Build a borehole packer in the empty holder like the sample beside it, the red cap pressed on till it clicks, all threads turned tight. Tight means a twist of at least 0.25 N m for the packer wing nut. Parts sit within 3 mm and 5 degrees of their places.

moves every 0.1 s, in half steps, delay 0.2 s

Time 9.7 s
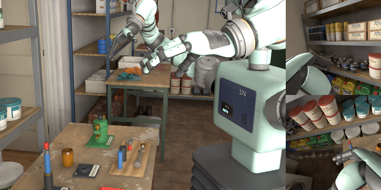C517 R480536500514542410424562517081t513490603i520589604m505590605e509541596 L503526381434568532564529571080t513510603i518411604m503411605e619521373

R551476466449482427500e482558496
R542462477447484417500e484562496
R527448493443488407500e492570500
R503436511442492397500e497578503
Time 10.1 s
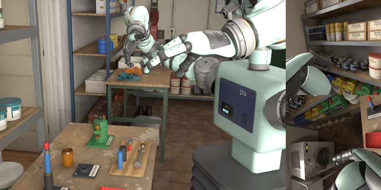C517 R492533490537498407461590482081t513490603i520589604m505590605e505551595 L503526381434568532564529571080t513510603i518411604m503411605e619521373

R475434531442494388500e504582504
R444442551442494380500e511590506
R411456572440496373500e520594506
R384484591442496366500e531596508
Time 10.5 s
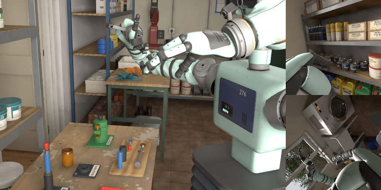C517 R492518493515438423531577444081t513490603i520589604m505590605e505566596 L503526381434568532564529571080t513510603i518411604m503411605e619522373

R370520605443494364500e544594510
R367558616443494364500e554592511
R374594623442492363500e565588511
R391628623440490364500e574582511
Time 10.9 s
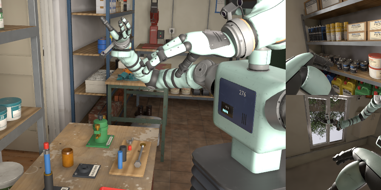C517 R466515512445431454571490430081t513490603i520589604m505590605e511585598 L503526381434568532564529571080t513510603i518411604m503411605e619522373

R418652619440488370500
R449668610439486377500
R483670602439488386500e591560505
R514666593440488393500e596554503
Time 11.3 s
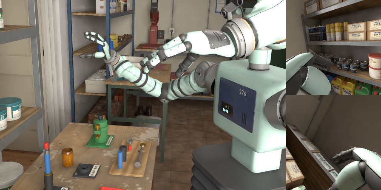C517 R440544539407496464520412458081t513490603i520589604m505590605e527601602 L503526382434568532564529571080t513510603i518411604m503411605e619521373

R541656586445488400500e598540504
R564644583450492405500e600526504
R585632582457494412500e603512507
R598612578466494421500e598498510
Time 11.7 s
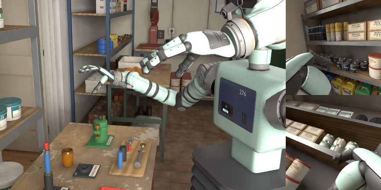C517 R442582559430546445447416498081t513490603i520589604m505590605e548611604 L503526382434568532564529571080t513510603i518411604m503411605e619521373

R602588568472494432500e588490508
R602566556476496442500e579484505
R595546546479496453500e569482504
R582530537482496462500e557482503
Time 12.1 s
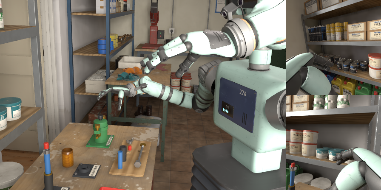C517 R464608575465559427408462513081t513490603i520589604m505590605e570613605 L504526382434568532564529571080t513510603i518411604m503411605e619521373

R569518530486496469500e545484503
R554510522490496479500e533484501
R535504515494498486500e521488501
R518500507497498492500e510494501
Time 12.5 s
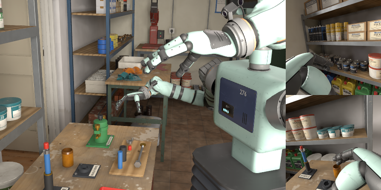C517 R483615583484555418401492514081t513490603i520589604m505590605e583609605 L504526382434568532564529571080t513510603i518411604m503411605e619521373

R507500501
hold
hold
hold
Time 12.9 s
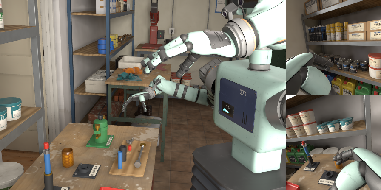C517 R488616585489553416401500513081t513490603i520589604m505590605e586608605 L504526382434568532564529571080t513510603i518411604m503411605e619521373

hold
hold
R500496500
R500494500
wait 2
R501500499i500499501
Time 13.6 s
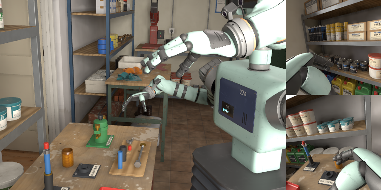C517 R488616585489553416401500513081t513490603i520589604m505590605e586608606 L504526382434568532564529571080t513510603i518411604m503411605e619521373

R506508497t500506501i500491501m500494500
R510520493t500511501i500486501m500488500
R514542489t500512501m500488500
R517566489t500512500i500490499m500488500
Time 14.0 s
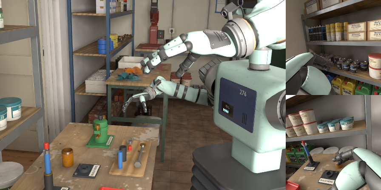C517 R489618585489553416401500513080t513492604i520583606m505587605e587608605 L504526382434568532564529571080t513510603i518411604m503411605e619521373

R518582490t500512500i500489500m500488500
R517592489t500512500i500488500m500488500
R516596490t500511500i500495500m500489500
R513596493t500504500i500496500m500495500e497540452
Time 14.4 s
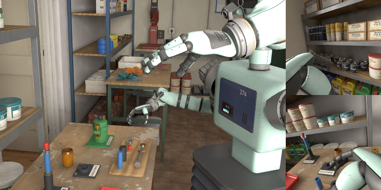C517 R493633583489553416401500513050t513507605i520569605m505571605e590615598 L504526382434568532564529571080t513510603i518411604m503411605e619521373

R510590493t500503500i500498500m500497500e491538455
R508582494t500502500i500497500m500498500
R506568497t501515497i499492499m500492498
R501552499t500503500i500498500m500498500
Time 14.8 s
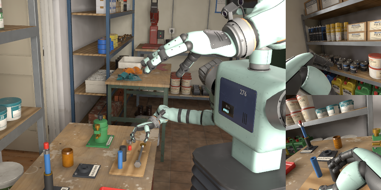C517 R495655581489552416401500513037t513514605i520563605m505564605e590623588 L504526382434568532564529571080t513510603i518411604m503411605e619521373

R500536500501502499500t500499500i500501500m500501500
R500520500
R501508501
Rt500498500
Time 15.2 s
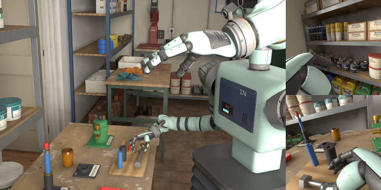C517 R496665580489553416401500513029t513519604i520561605m505561605e587627584 L504526382434568532564529571080t513510603i518411604m503411605e619521373

hold
hold
R499506499t500505500i500495500m500495500
R499514499t500505500
R500518500m500495500
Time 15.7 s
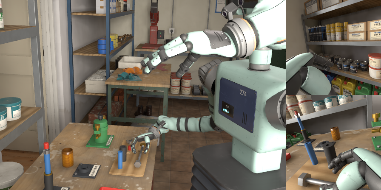C517 R496666580489553416401500513033t513516604i520562605m505562605e587627583 L504526382434568532564529571080t513510603i518411604m503411605e619521373

R500518500t500504500i500495500m500495500
R500516500t500503500i500495500m500495500
R500510500t500504500i500495500m500495500
R500504500t500504500i500495500m500495500
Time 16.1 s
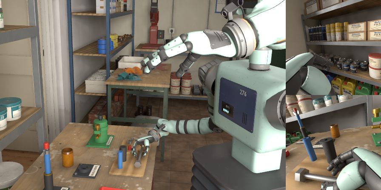C517 R496671580489553416401500513022t513522604i520556605m505556605e585629582 L504526382434568532564529571080t513510603i518411604m503411605e619521373

Rt500504500i500495500m500495500
Rt500504500i500495500m500495500
Rt500504500i500495500m500495500
Rt500504500i500495500m500495500
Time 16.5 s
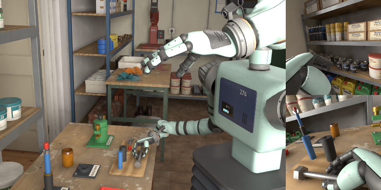C517 R496672580489553416401500513012t513526604i520550605m505550605e584629582 L504526382434568532564529571080t513510603i518411604m503411605e619521373

Rt500499500i500499500m500495500
Rt500501499i500498499m500498499
Rt500506498i499496498
Rt501511497i499494498m500497498
Rt501511497
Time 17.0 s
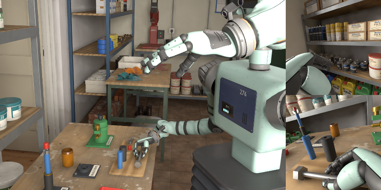C517 R496672580489553416401500513007t513526605i520547606m506546606e584629582 L504526382434568532564529571080t513510603i518411604m503411605e619521373

Rt501508498i499496499
hold
R500496500i499495498
R500488500m499498499
R500476500
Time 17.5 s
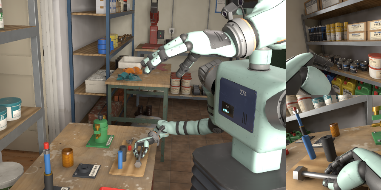C517 R496672580489553416401500513006t513528604i520547606m506546605e584629582 L504526382434568532564529571080t513510603i518411604m503411605e619521373

R496456499503498500500
R489434494507498499500
R477416489513500499500e511480525
R466402483521500499500t501508497m500495497e501478533
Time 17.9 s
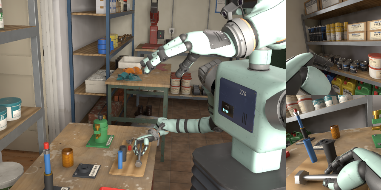C517 R495667580489554417401500513005t513529604i520546605m505546605e586628583 L504526382434568532564529571080t513510603i518411604m503411605e619521373

R458398480527500499500t501509497
R450400476530500499500
R443404472534500497500
R438412469537500497500e425462558
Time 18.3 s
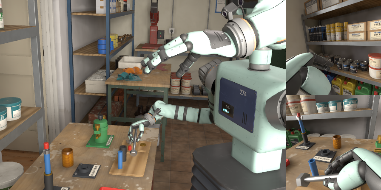C517 R488648577491567426401500513004t513529604i520545605m505546605e586622592 L504526382434568532564529571080t513510603i518411604m503411605e619521373

R431422465542500497500e400462550
R424430461547500496500e377452547
R416446456551500497500
R414466454554500497500
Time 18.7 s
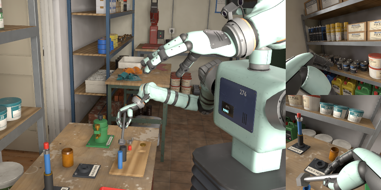C517 R475630571493586449401499512004t513529604i520545605m505546605e570613605 L504526382434568531564529571080t513510603i518411604m503411605e619521373

R412490455555500496500e354454485
R414514456555500496500e364480455
R421538458551500497500
R429558461545500497500
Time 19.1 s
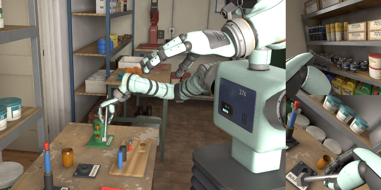C517 R455624563497599488401498511004t513529604i520545605m505546605e538601608 L503526382434568531564529571080t513510603i518411604m503411605e619521373

R443570466538498498500
R458578472530498499500
R473572479518498499500
R489558486510498499500
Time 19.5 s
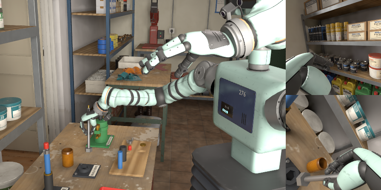C517 R439635556499597523401496510004t513529604i520545605m505546605e518604593 L503526381434568532564529571080t513510603i518411604m503411605e619521373

R499540493
R503524497
R504510499500500500500
hold
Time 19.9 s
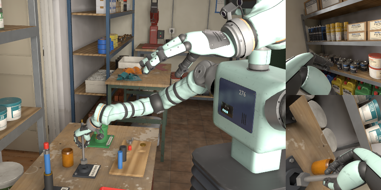C517 R434648554499594533401496509004t513529604i520545605m505546605e515608586 L503526382434568532564529571080t513510603i518411604m503411605e619522373

hold
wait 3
R503496500
R504496501
hold
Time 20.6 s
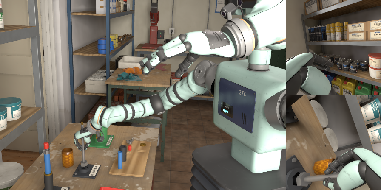C517 R434650553500594533401496509004t513529604i520545605m505546605e515609585 L503526382434568532564529571080t513510603i518411604m503411605e619522373

R503496500
hold
Rt502509498
Rm500496498
Rt501509497
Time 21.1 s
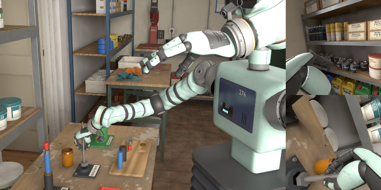C517 R435650554500594533401496509004t513529604i520545605m505546605e515609586 L503526382434568532564529571080t513510603i518411604m503411605e619522373

Rt500509497
Rt499509497
hold
hold
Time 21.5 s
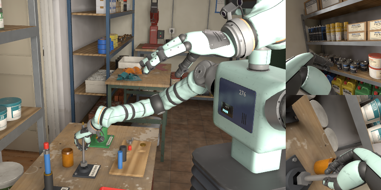C517 R435650554500594533401496509004t514529604i520546605m506546605e515609586 L503526382434568532564529571080t513510603i518411604m503411605e619522373

hold
hold
hold
R501498499499502499500
R503498497497504500500
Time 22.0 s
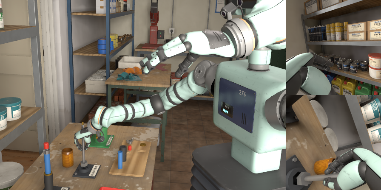C517 R435650554500594533401496509004t513530604i520546605m506547605e515609586 L503526382434568532564529571080t513510603i518411604m503411605e619522373

R503498497497504500500
R503500497499504499500
R504500499
R503502500
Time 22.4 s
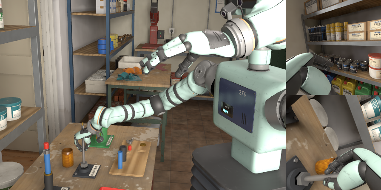C517 R435650553501595532401497512004t513530604i520546605m506547605e515610585 L503526382434568532564529571080t513510603i518411604m503411605e619522373

R501502501
R503504500
R503506500
R501506501
